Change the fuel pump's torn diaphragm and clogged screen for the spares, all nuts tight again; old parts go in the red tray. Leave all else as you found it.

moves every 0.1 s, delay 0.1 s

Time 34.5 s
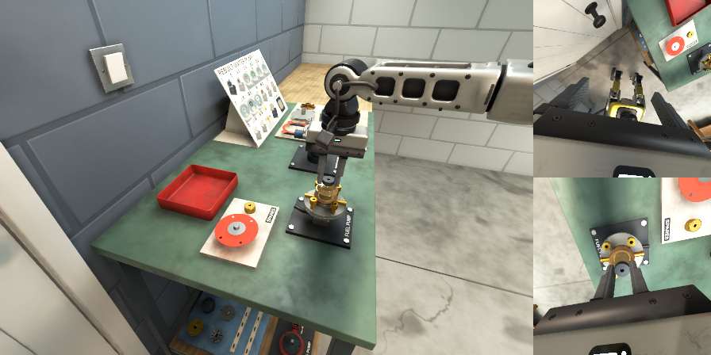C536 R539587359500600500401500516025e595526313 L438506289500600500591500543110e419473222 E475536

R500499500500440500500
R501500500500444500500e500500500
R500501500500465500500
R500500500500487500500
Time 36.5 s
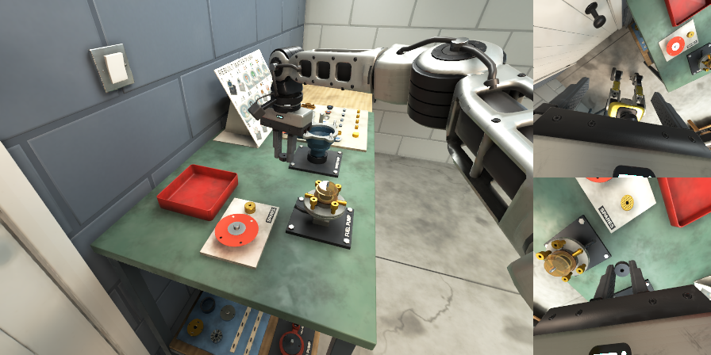C536 R514587382500600500421500562025e560525325 L438506289500600500591500543110e419473222 E475536

R499543502
R500543500500501501500
R500539500
R500532500
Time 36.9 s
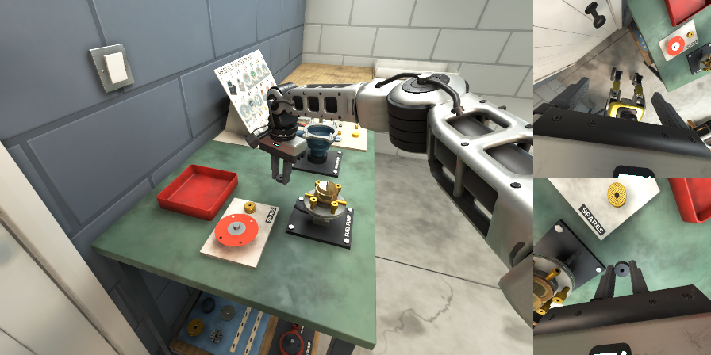C536 R514605383500600500425500566025e556534326 L438506289500600500591500543110e419473222 E475536

R500524500
R500516500
R500511500
R500508500
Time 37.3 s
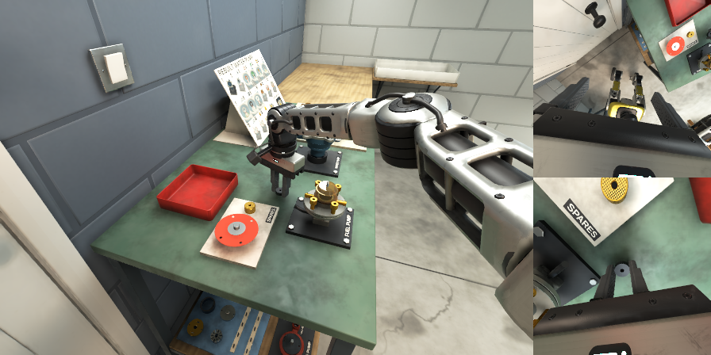C536 R514614383500600500425500566025e554540326 L438506289500600500590500543110e419473222 E475536

R500505500
R500502500500500500513
hold
hold
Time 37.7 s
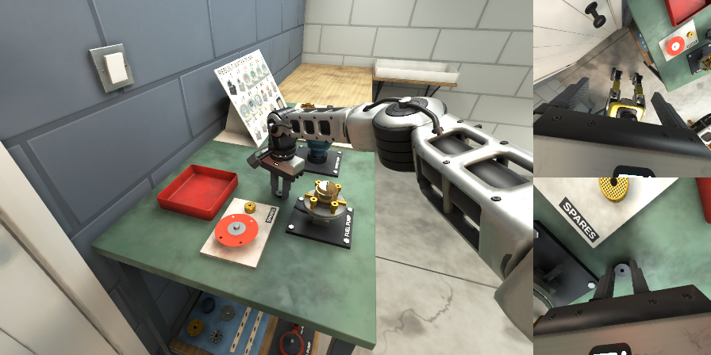C536 R514617383500600500425500566038e554541326 L438506289500600500590500543110e419473223 E475536

hold
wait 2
R500490500
R500480500
R500473500
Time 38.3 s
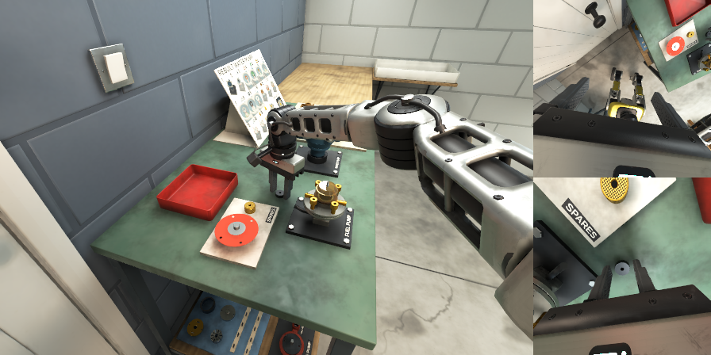C536 R514614383499600500425500566038e554541326 L438506289500600500590500543110e419473222 E475536

R500470500
R500468500
R500467500
R500467500
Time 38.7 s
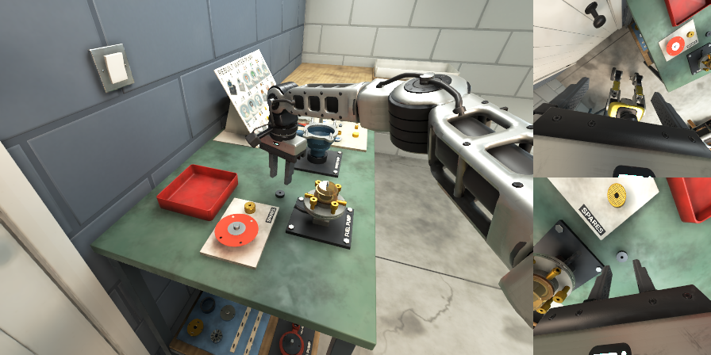C536 R514601383500600500425500566038e557534326 L438506289500600500590500543110e419473222 E475536

R501468499500499500503
R506468494500497499500e510480497
R512469488500495499511
R522477478500491500500
